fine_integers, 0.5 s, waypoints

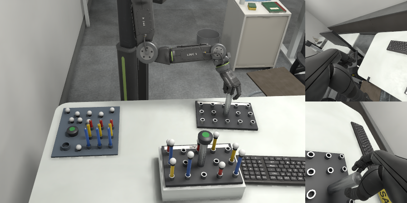R 514 -223 131, 0 -2 -100, 93 -36 0, 39, tips 12 14 104, 20 64 105, 6 65 105, -9 34 54, -18 33 48. L 565 -67 613, 0 0 -100, -100 0 0, 81, tips 13 10 103, 18 -89 104, 3 -90 105, -11 -90 102, -24 -88 86. Base. Camera 677 -1301 957, -35 68 -64, 89 46 1
51357,-22331,13093,25746,17692,-276,3856,1211,1364,10424,2022,6436,10541,559,6524,10542,-859,3371,5425,-1838,3306,4827,56493,-6667,61291,22219,-22204,-53,8060,1260,1033,10330,1776,-8905,10425,331,-8955,10524,-1056,-9011,10210,-2365,-8789,8573,0,0,0

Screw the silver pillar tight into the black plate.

51391,-22334,12888,13472,28929,-2020,3874,1221,1344,10426,2020,6434,10544,557,6533,10539,-859,3370,5581,-1808,3251,4946,56477,-6779,61289,22221,-22209,-65,8060,1260,1033,10330,1775,-8905,10425,331,-8955,10524,-1056,-9011,10210,-2365,-8789,8573,1,3,1
